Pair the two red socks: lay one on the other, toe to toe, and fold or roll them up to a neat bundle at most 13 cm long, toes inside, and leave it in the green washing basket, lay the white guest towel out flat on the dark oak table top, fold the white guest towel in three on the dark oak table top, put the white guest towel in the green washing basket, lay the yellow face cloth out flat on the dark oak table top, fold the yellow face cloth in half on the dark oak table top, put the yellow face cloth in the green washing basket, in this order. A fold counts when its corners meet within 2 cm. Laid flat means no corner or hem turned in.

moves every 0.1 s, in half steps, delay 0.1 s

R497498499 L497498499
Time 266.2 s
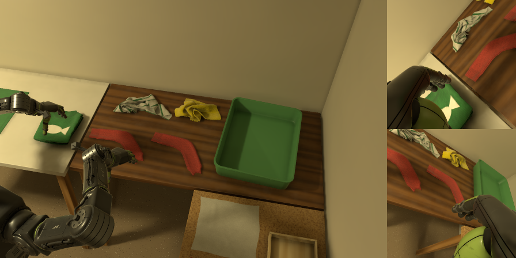C546 R442797482500600500549500587096t515488623i521606624m504606625r487607622l472604602e444733386 L364810551500600500452500412096t515512623i521394624m504394625r487393622l472396602e280789538

B502498501
B506492505
B513483511
B519474516
L511500500 B525467520
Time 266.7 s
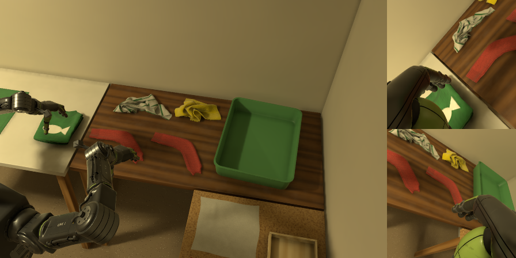C546 R445796485500600500547500588096t515488623i521606624m504606625r487607622l472604602e449733388 L366810553501600500454501411096t515512623i521394624m504394625r487393622l472396602e282789538

B531461524
R504500500 B535456528
B538451531
B540448532
B541448533
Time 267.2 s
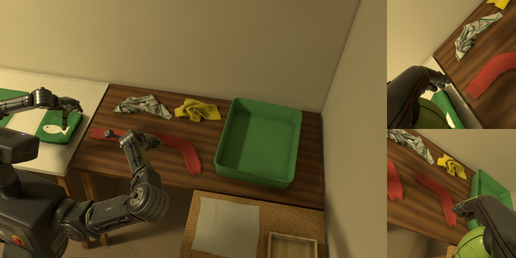C546 R469797501500600500538500593096t515488623i521606624m504606625r487607622l472604602e480733404 L383810561501600500464500407096t515512623i521394624m504394625r487393622l472396602e299789537

B541448533
B541449532
B539451530
B535456528
B531460525
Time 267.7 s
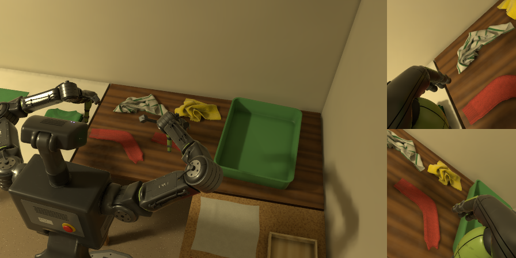C546 R492797522499600500527500596096t515488623i521606624m504606625r487607622l472604602e516733429 L400810571500600500474500403096t515512623i521394624m504394625r487393622l472396602e321789539

B525467521
B519474516
B513482511
B507491506
hold
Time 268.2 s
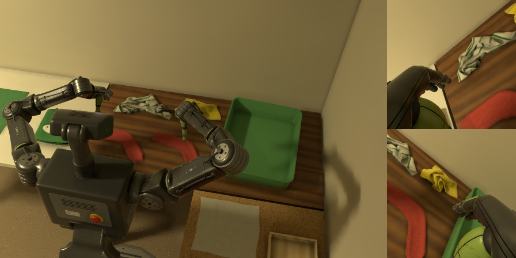C546 R506797536499600500520500598096t515488623i521606624m504606625r487607622l472604602e536733445 L410810579500600500481500402096t515512623i521394624m504394625r487393622l472396602e333788541

hold
hold
hold
hold
hold
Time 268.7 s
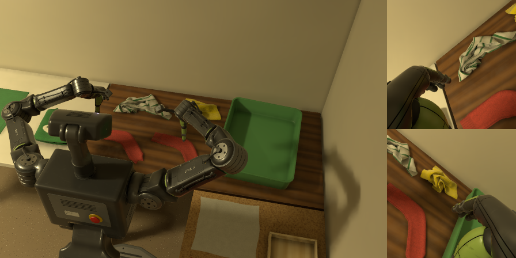C546 R505797536500600500520500598096t515488623i521606624m504606625r487607622l472604602e536734446 L409810579500600500481500402096t515512623i521394624m504394625r487393622l472396602e333789541

hold
hold
E498502
E486518
E467543
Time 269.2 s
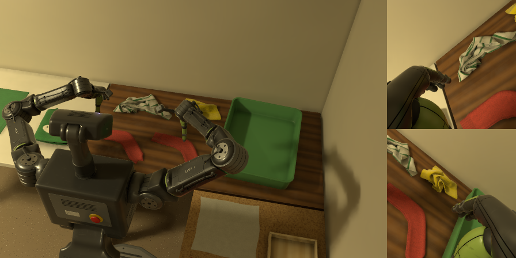C546 R505797537500600500520500598096t515488623i521606624m504606625r487607622l472604602e536734446 L409810579500600500481500402096t515512623i521394624m504394625r487393622l472396602e333788541

E450565
E446570
L500498498 E459553
hold
hold
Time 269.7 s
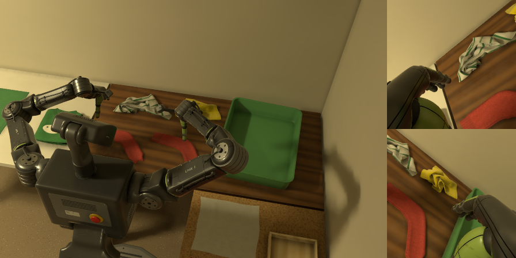C546 R505797537500600500520500598096t515488623i521606624m504606625r487607622l472604602e536733446 L409810579500600500481500402096t515512623i521394624m504394625r487393622l472396602e334789541

hold
hold
R499498498
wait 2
R501498497
R507498497501502502500
R515496494503504501500
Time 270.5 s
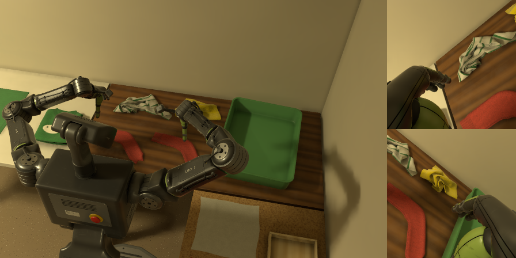C546 R506797537499600500520500598096t515488623i521606624m504606625r487607622l472604602e537734446 L409810579500600500481500402096t515512623i521394624m504394625r487393622l472396602e334789541

R525496493503508503500
R534498489504510505500
R542500486505510507500
R546504485505512509500e533556468
R546512485504512509500e537566469
